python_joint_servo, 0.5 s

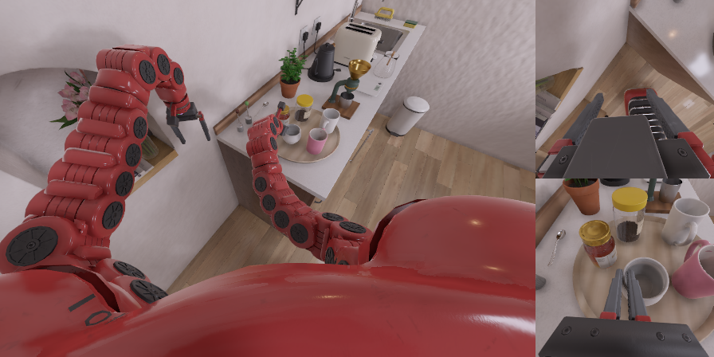R joints 18 13 -28 17 -77 -26 -134, 756 -203 76, 58 -49 -65, -69 -72 -7, 8. L joints 51 35 -32 5 14 -38 19, 655 170 177, 0 0 -100, 0 -100 0, 80. Torso joints 727. Camera 152 -11 668, 50 -9 -86, -17 -98 0
right.servo_j([0.315, 0.235, -0.490, 0.289, -1.341, -0.447, -2.344])
right.gripper.move(0.008)
left.servo_j([0.884, 0.607, -0.564, 0.084, 0.248, -0.668, 0.339])
left.gripper.move(0.080)
torso.move(0.727)

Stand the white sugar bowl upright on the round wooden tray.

right.servo_j([0.316, 0.238, -0.487, 0.287, -1.341, -0.448, -2.344])
right.gripper.move(0.000)
left.servo_j([0.883, 0.607, -0.564, 0.084, 0.248, -0.668, 0.339])
